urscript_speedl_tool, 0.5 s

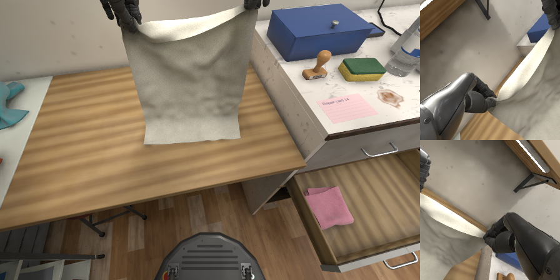R 79 142 399, -4 98 20, -18 -20 96, 0, tips 16 46 123, 22 51 126, 2 50 126, -12 47 121, -28 49 109. L -154 176 393, 3 98 19, -17 20 -97, 0, tips 13 -40 125, 22 -52 126, 2 -50 126, -13 -47 122, -28 -49 109. Base. Head 0 48. Camera 1260, 0 84 55, 100 0 0

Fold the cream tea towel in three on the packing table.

speedl(in_tool([-0.012, 0.065, 0.087, 0.05, -0.01, 0.00]), a=5) # right
rq_move(255) # right
set_thumb([0.000, 0.000, 0.000]) # right
set_index([0.000, 0.000, 0.000]) # right
set_middle([0.000, 0.000, 0.000]) # right
set_ring([0.000, 0.000, 0.000]) # right
set_little([0.000, 0.000, 0.000]) # right
speedl(in_tool([-0.017, -0.061, 0.082, -0.05, 0.00, 0.00]), a=5) # left
rq_move(255) # left
set_thumb([0.000, 0.000, 0.000]) # left
set_index([0.000, 0.000, 0.000]) # left
set_middle([0.000, 0.000, 0.000]) # left
set_ring([0.000, 0.000, 0.000]) # left
set_little([0.000, 0.000, 0.000]) # left
set_base([0.000, 0.000, 0.000])
set_head([0.00, 0.00])
